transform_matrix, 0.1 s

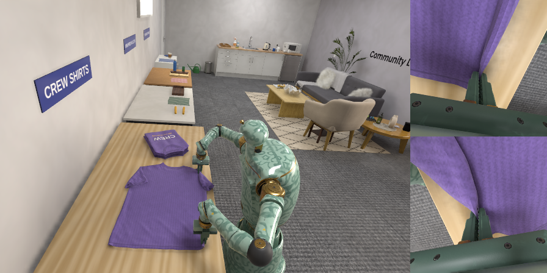R 410 -269 807, -1 1 -100, 100 -1 -1, 3. L 421 286 806, -1 0 -100, -100 1 1, 3. Base. Camera 566 1047 1781, -11 -88 -46, -99 8 9
right matrix: 0.010 1.000 -0.005 0.410 1.000 -0.010 0.010 -0.269 0.010 -0.005 -1.000 0.807; gripper: 0.003
left matrix: -0.007 -1.000 -0.006 0.421 -1.000 0.007 0.005 0.286 -0.005 0.006 -1.000 0.806; gripper: 0.003
base: 0.000 0.000 0.000

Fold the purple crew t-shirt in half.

right matrix: 0.010 1.000 -0.024 0.403 1.000 -0.010 0.008 -0.271 0.008 -0.025 -1.000 0.812; gripper: 0.002
left matrix: -0.007 -0.999 -0.032 0.414 -1.000 0.007 0.009 0.286 -0.009 0.032 -0.999 0.810; gripper: 0.002
